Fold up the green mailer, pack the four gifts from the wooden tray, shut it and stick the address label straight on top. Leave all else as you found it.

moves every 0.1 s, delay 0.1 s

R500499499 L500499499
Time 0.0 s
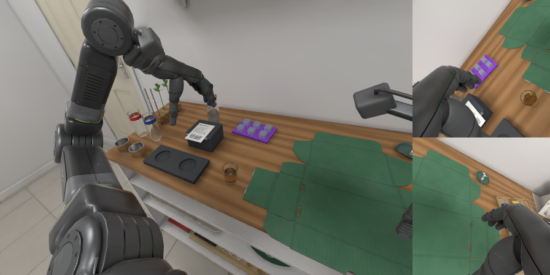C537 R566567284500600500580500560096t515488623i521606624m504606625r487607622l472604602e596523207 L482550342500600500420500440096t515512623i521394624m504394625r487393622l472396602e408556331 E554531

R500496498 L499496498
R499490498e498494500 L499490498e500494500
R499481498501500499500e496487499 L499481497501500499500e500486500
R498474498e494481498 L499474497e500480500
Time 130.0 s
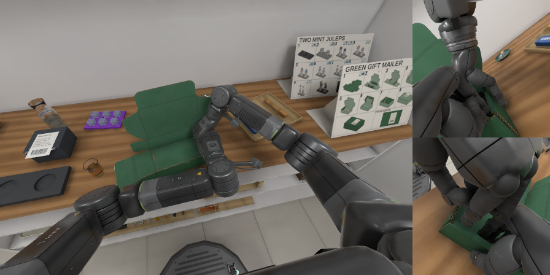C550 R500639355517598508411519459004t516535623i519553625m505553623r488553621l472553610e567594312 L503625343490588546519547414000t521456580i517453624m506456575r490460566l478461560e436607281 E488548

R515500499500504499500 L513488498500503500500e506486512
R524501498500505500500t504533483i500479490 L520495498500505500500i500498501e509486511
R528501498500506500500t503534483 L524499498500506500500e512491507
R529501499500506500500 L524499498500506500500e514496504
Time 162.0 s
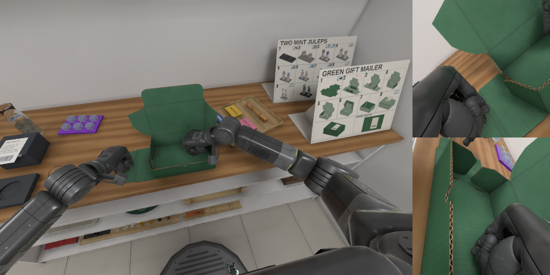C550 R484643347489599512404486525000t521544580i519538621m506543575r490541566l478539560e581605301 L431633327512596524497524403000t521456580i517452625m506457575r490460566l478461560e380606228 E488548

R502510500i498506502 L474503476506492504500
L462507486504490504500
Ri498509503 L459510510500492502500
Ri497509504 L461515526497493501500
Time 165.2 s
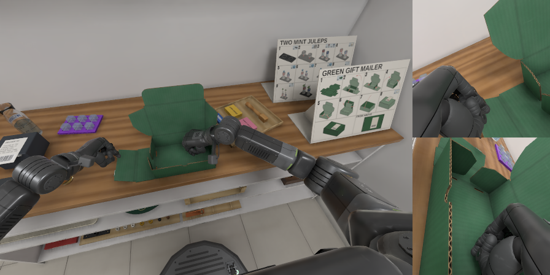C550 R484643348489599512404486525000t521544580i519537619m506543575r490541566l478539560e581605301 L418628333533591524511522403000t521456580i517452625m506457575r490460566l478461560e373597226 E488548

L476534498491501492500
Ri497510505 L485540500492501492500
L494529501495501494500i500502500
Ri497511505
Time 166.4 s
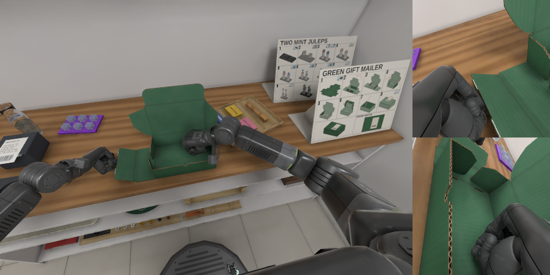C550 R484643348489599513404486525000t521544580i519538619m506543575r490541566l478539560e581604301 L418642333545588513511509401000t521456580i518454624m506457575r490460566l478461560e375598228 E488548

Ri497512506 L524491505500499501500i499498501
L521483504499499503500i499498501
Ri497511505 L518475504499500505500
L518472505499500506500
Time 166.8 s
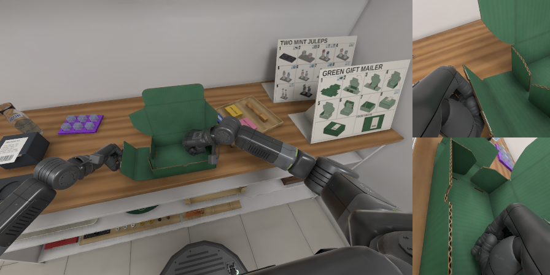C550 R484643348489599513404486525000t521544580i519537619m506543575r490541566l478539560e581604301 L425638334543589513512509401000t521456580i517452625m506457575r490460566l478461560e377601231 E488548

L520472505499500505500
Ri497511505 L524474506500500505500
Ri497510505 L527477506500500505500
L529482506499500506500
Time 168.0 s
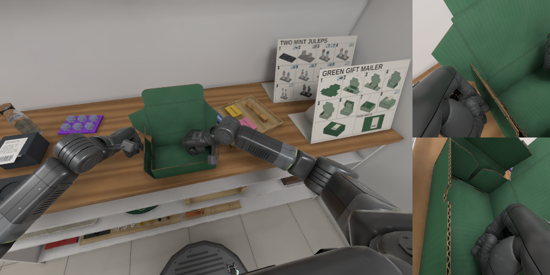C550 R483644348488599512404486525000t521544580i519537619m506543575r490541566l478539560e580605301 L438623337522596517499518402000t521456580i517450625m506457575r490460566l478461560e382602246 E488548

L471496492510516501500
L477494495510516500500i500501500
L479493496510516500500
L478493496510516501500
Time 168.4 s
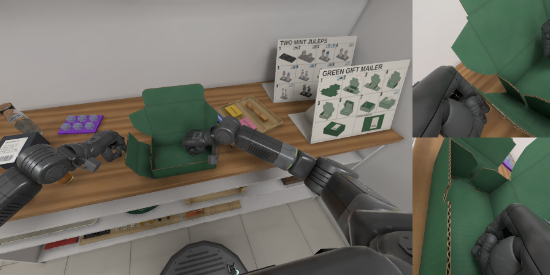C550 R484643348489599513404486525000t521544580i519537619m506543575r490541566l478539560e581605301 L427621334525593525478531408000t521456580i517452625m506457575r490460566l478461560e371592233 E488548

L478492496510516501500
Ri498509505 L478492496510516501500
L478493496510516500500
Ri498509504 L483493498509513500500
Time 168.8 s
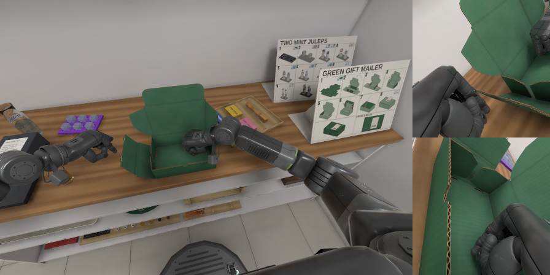C550 R484643348489599513404486525000t521544580i519537619m506543575r490541566l478539560e581605301 L419618332530590532458542419000t521456580i517453624m506457575r490460566l478461560e366581227 E488548

Ri498510504 L492496499
hold
hold
hold
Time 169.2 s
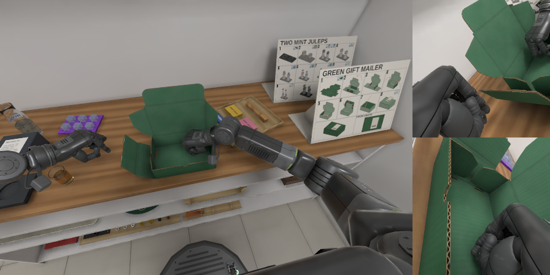C550 R484644348489599513404486525000t521544580i519537619m506543575r490541566l478539560e581605301 L415617332533588535452547426000t521456580i517453624m506457575r490460566l478461560e366581224 E488548

hold
hold
Ri498509505 L502500501
hold
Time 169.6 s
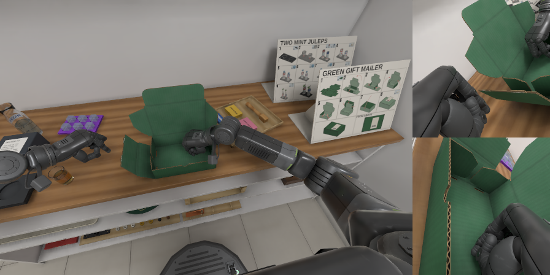C550 R484644348489599513404486525000t521544580i519537619m506543575r490541566l478539560e581605301 L415617332533588535452547426000t521456580i517453624m506457575r490460566l478461560e366581225 E488548

Ri498509504
Ri498509504
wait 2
L501499501t500500502i500496501
Lt499502516i498482504m500499511r500501505l500500501
Lt497518537i498463504m499489531r499498526l501503514
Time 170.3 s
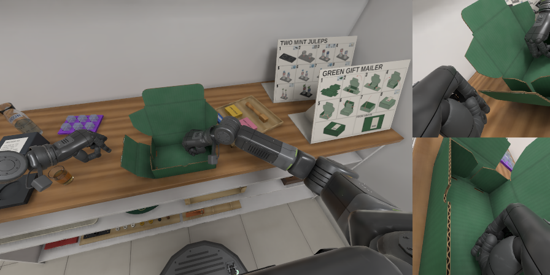C550 R484644348489599513404486525000t521544580i519537619m506543575r490541566l478539560e581605301 L416617332533588535452547426000t521456582i517452625m506457575r490460566l478461560e366581225 E488548

Lt495546540i502453501m498461546r497471551l499490539
Ri498508504 Lt496550524i504461497m498442536r496443548l493457546
Lt498536505i503480497m499451516r499444525l493437526
Lt499516498i503488497m500476502r500463503l497452503
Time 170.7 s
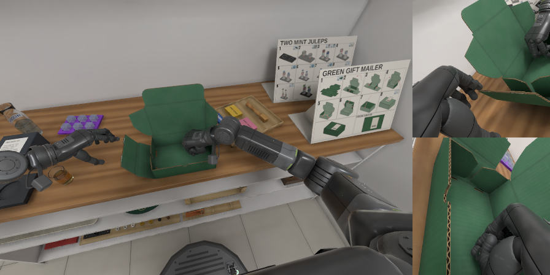C550 R484644348489599513404486525000t521544580i519537619m506543575r490541566l478539560e581605301 L416617332533588535452547426082t516502625i519402626m504409626r487419623l474435609e366581225 E488548

Lt500506498m501492499r501483498l500478494
Ri498507504 Ll500490495
Lm500498500
hold
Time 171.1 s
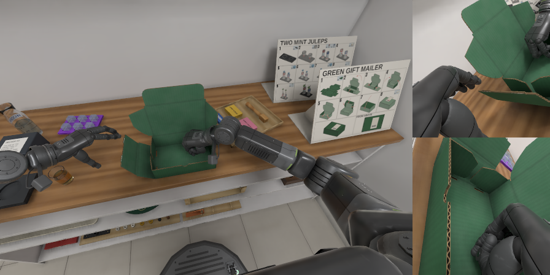C550 R484644348489599513404486525000t521544580i519537619m506543575r490541566l478539560e581605301 L416617332533588535452547426096t515512623i521395625m504394625r488393622l472397603e366581225 E488548

hold
Ri498508504 L500501500501503500500t499490502i500505501m500505500r500504500l500503502
L499501498502505499500t499484502i500510501m500510500r500510500l501508504
Ri498509504 L498502497502506499500t500484501i500510500m500511500r500511500l501509504
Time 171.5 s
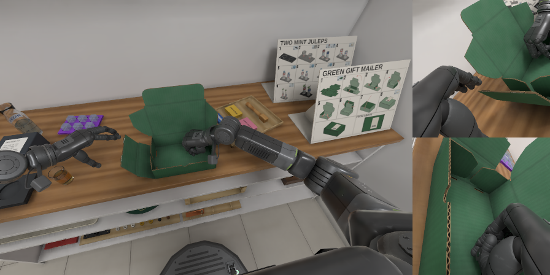C550 R484643348489599513404486525000t521544580i519536619m506543575r490541566l478539560e581605301 L416617332534587535450548428093t515507624i521400626m504397625r488396622l472398603e366581225 E488548

L498502497502506499500t500489500i500507499m500512500r500510499l501508504
L499502498503507499500t500490500i500508499m500512500r500511500l500506503
L499501498503507499500t500494500i500511500m500512500r500511500l500510502
L499501497503507500500t500493500i500502500m500500499r500506500l500506501
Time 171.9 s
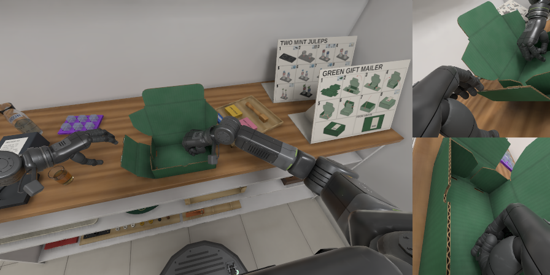C550 R484644348489599513404486525000t521544580i519537619m506543575r490541566l478539560e581605301 L415618330538586535445552434063t515490625i521412625m504413626r488411622l472408608e367585224 E488548

L499501497502506500500t501481497i500507500m500502499r500504500l500504500
L499501497503506499500t500499500i500503500m500504500r500503500l500503500e502504501
L499501498503506499500t501490499i500509500m500508500l500503500
L499501498503507499500t500509501i500501500m500503501
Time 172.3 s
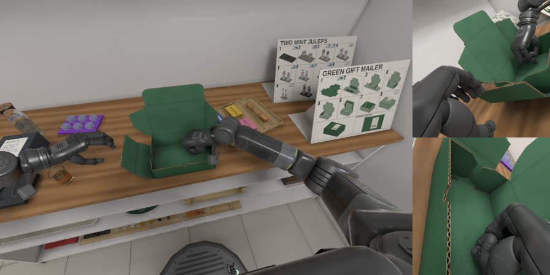C550 R484644348489599513404486525000t521544580i519537619m506543575r490541566l478539560e581605301 L414618329542584535440554441047t515480624i521419626m504418625r488417622l473416609e368587224 E488548

L499502498502507499500i500499500
L499502497502507499500m500499500
L499502497503506499500
Ri498508504 L500503498503506499500
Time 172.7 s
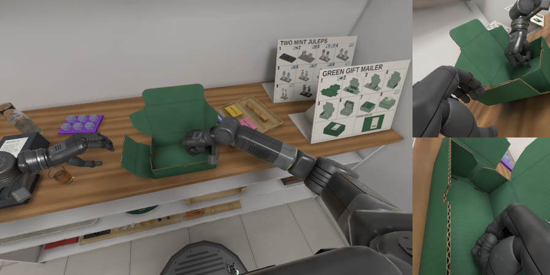C550 R484644348489599513404486525000t521544580i519537619m506543575r490541566l478539560e581605301 L414619327546582534436557449052t515486625i521420626m504420625r488418622l473417609e370590225 E488548

L503507499503507498500
L510518503505508494500
L519526506506509490500
L526520509505511491500
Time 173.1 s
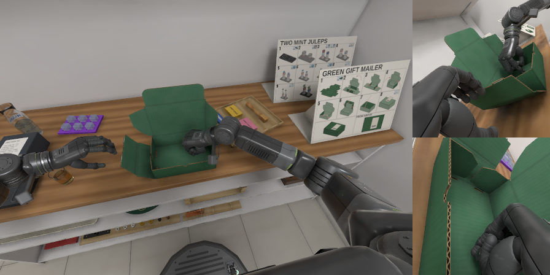C550 R484644348489599513404486525000t521544580i519537619m506543575r490541566l478539560e581605301 L416624327554577534435564459052t515487625i521420626m504419625r488418622l473417609e373595227 E488548

L530504511503512495500
L532492512502512498500e510504529
Ri498507504 L534488511500512500500
L535486511500511500500
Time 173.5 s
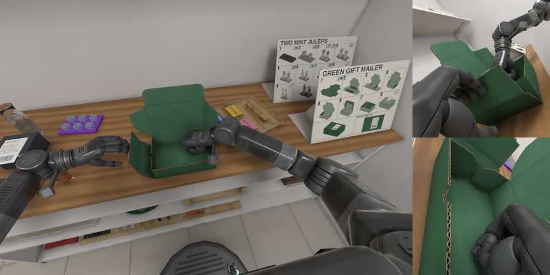C550 R484644348489599513404486525000t521544580i519537619m506543575r490541566l478539560e581605301 L428625331564571528434570472052t515487625i521420626m504419625r488418622l473417609e380603237 E488548

L536489511499510500500
Ri498508504 L536494511500509500500i500499500
L535498511500509501500t500497500i500503500m500503500r500503500l500503500
Ri498509504 L528501508499507505500t500495500m500501500r500505500l500505500
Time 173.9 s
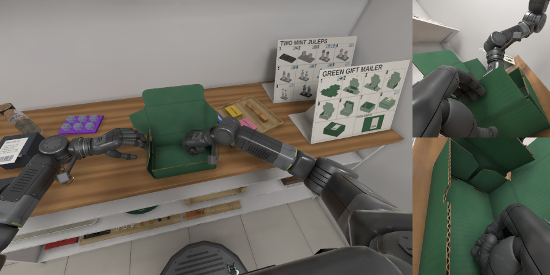C550 R484644348489599513404486525000t521544580i519536619m506543575r490541566l478539560e581605301 L442622335567572518431570481052t515487625i521420626m504420625r488418622l473417609e384604248 E488548

L519501506498505510500t500490499i500505500m500502500l500504500
L511502503497502515500t500494499i500501500m500500499r500501500l500500501
L508505502496501519500t500501500i500499500m500501500l500498500e491482511
L507509502496500521500t500506501i500497500m500500501r500498500l500498500
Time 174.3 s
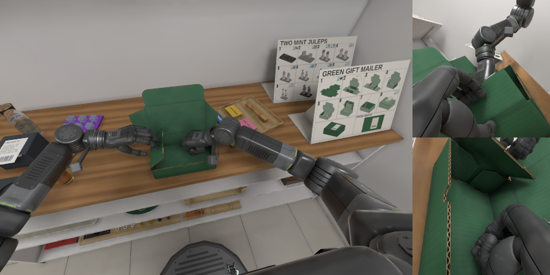C550 R484644348489599513404486525000t521544580i519537619m506543575r490541566l478539560e581605301 L448623336554583511419556483042t515479624i521423626m504422625r488422622l472420610e386600256 E488548

L506511502496500521500i500499500m500500501r500499500
L505513501496499521500
L504514501495499521500t500499500i500503500m500503500r500502500l500502500
L504515501495500521500t500494499m500502499
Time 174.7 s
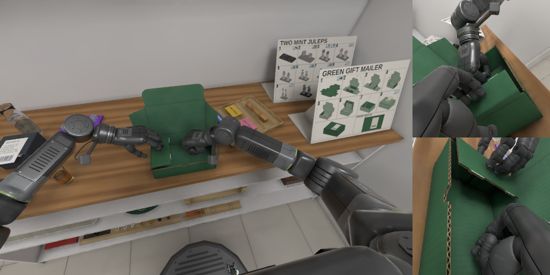C550 R483644348489599513404486525000t521544580i519537619m506543575r490541566l478539560e580605301 L449628337529595506407530480048t515484625i521422626m504420626r488422622l472420609e384594261 E488548

Ri498508504 L505513502496500520500t500488498i500505499m500504499r500505500l500505500
L503509501498500514500t499500500i500501500m500502500r500501500l500501500
Ri498507504
L500501500t500506501i500498501
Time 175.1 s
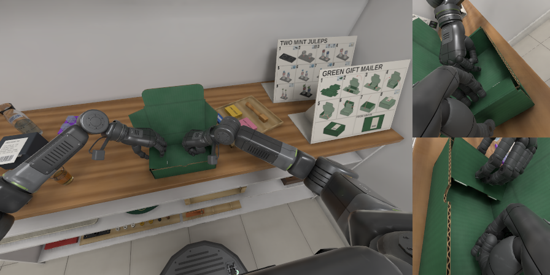C550 R483644347488599512404486525000t521544580i519537619m506543575r490541566l478539560e580605300 L450632337511599503403511480039t515478624i521425625m504424625r488424622l472423609e385591266 E488548

hold
hold
Ri498508504 L503503500498500506500t500499500i500502500m500502501r500501500l500501500
L505505501497500513500t500497500m500500501r500503500l500502500
L505507501496501516500t500491499i500505499m500502500r500506500l500505500
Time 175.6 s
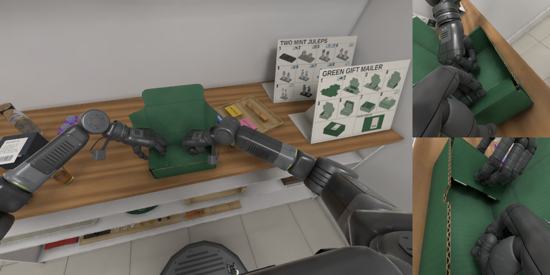C550 R484644348489599513404486525000t521544580i519536619m506543575r490541566l478539560e581605301 L450633337508600502403508479044t515482625i521424626m504424625r488424622l472422609e386591267 E488548

Ri498509504 L504507502497500516500
L502508501497500514500t500493499i500505499m500503499r500504500l500505500
L501507500498500511500t500496499i500504500m500503499r500503500l500504500
L499507500498500507500i500503500r500503500
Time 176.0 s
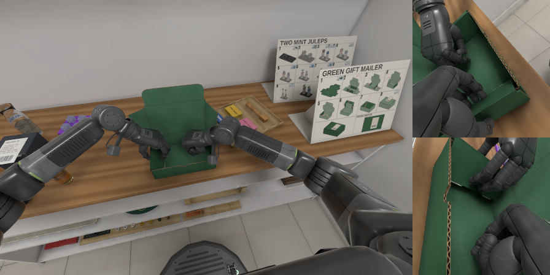C550 R483644347488599512404486525000t521544580i519537619m506543575r490541566l478539560e580605301 L451636337486599497403485480030t515473624i521429625m504426625r488430622l472428609e390587274 E488548

L498507500499500505500t500498500i500502500m500502500l501502500
L497506500t500498500i500502500
L495505499m500501500r500501500l500502500
L495504499i500502500m500501500l500501500
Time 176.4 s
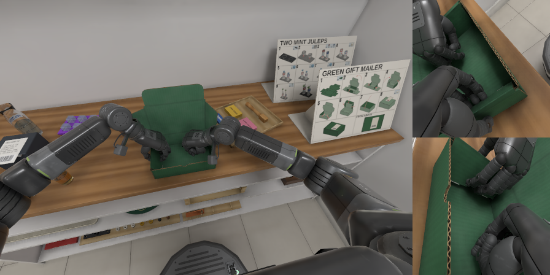C550 R483644348488599512404486525000t521544580i519537619m506543575r490541566l478539560e580605301 L450637337480598496404480480026t515471623i521431625m504428625r488432622l473431609e391587275 E488548

L494504499
Ri498507504
L495504499500500500500
hold
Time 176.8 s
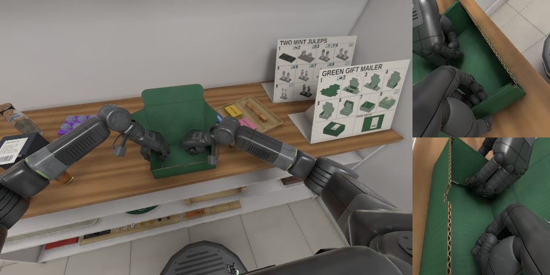C550 R483644347488599512404485525000t521544580i519537619m506543575r490541566l478539560e580605301 L449638337480598496404480480025t515470623i521431625m504429625r488432622l473432609e390587275 E488548

L497504500500500499500
L497504500
Ri498508504
hold
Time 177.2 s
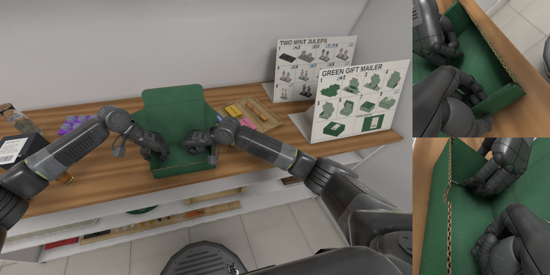C550 R483644348488599512404485525000t521544580i519537619m506543575r490541566l478539560e580605301 L449638337481598497404481480025t515470623i521431625m504429625r488432622l473432609e390588274 E488548

Ri498509504
hold
Ri498510504
hold
Ri498510505
Ri498510505
hold
R502507498
R505490497499500500500i498511505
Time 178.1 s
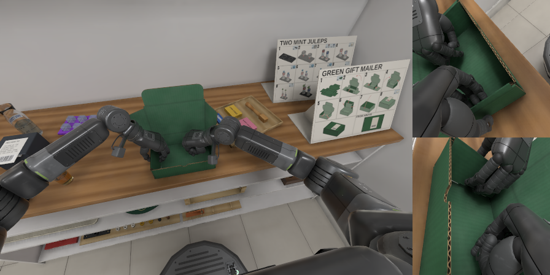C550 R483643348488599512404486525000t521544580i519537620m506543575r490541566l478539560e580605301 L449638337481598497404481480025t515470623i521431625m504429625r488432622l473432609e390588274 E488548

R507473496500500501500
R505462495501505504500 Lt500498500i500504500m500502500l500502500
R503465492501511506500 Lt500496499r500501500
R501471490500515509500 Lt501494499i500504500m500502500
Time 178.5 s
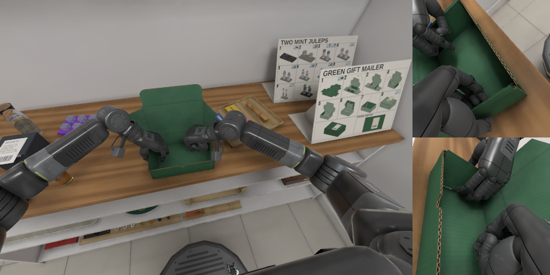C550 R486634345486598513406483529000t521544580i517548624m506543575r490541566l478539560e584602300 L449639336481598496404481480024t515470623i521432625m504430625r488433622l472433609e390588273 E488548

R500475490500517509500 Lt501493498i500505499m500503500l500502500
R498478490501517509500 Lt501491498i500506499r500502499
R495479488501517509500 Lt501490497i500506498m500503499
R490482486502517508500 Lt501489497i500507498l500501500
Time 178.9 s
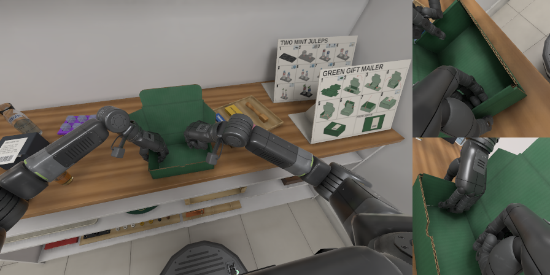C550 R485624342478596518417472549000t521544580i517548624m506543575r490541566l478539560e586605296 L449639336481598497404481480021t515469623i521433625m504432625r488434621l472435609e390588273 E488548

R486486484503518507500 Lt501488496i500507498m500503499
R479490481504518506500 Lt501487496i500508498
R474493480504518505500 Lt501486496
R470496478504518504500 Lt501486496i499509498m500503499
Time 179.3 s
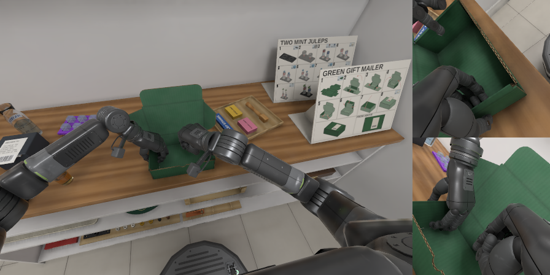C550 R477619336474592528437462567000t521544580i517548624m506543575r490541566l478539560e575618288 L449639336481598496404481480019t516468623i521434625m504433625r488434621l472436609e390588273 E488548

R468498476505519503500e447525479 Lt501485496i499510498m500504499r500501500
R467499476505519503500 Lt501484495i499511497r500502500
R466500478505518503500 Lt502483495i500512497m500505499l500501500
R460505483503514502500 L501500499t502482493i500513496m500506498r500503499
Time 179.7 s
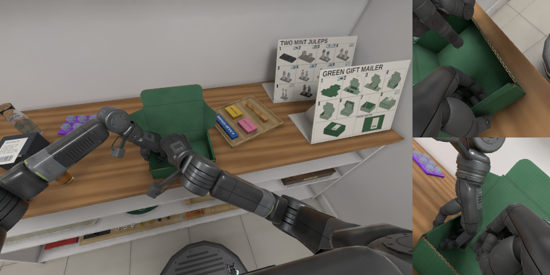C550 R465619327478589539457455578000t521544580i517548625m506543575r490541566l478539560e554627279 L449639337481598497404481480018t515466623i521434625m504433625r488435621l472436609e391588273 E488548

R457509488502510501500e451504487 Lt502481493i500514496l500501500
R470507494501505500500 Lt502480493i499514496m500506498l500501500
R488503497 Lt502480492i499515495m500507498
Lt502479492i499516495
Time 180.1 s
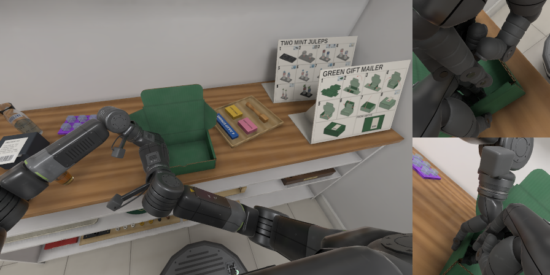C550 R453621324481588543465453581000t521544580i517548625m506543575r490541566l478539560e542627276 L449639336482598497404481480016t516465623i521435625m504434625r488436621l472437609e391588273 E488548

Lt502478491i499517495m500508498l500501500
Lt503476490
Lt503475489i500518494m501508497r500502500
Lt503474489i500519494m501509497l500501500
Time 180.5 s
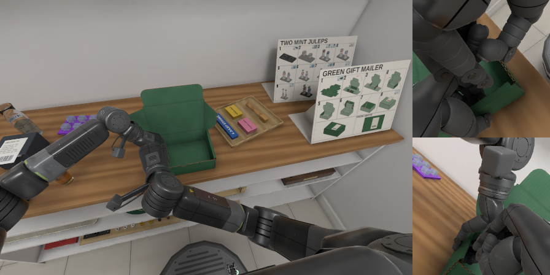C550 R453621324481588543465453581000t521544580i517548625m506543575r490541566l478539560e541627276 L449639336481598497404481480015t515465623i521435626m504435625r488436621l472438609e391588273 E488548

Lt503473488i500520493r500503500
R502499499
Lt503472487i499520492m500509496r500504499
Lt503471487i498521492m500510496r500504499
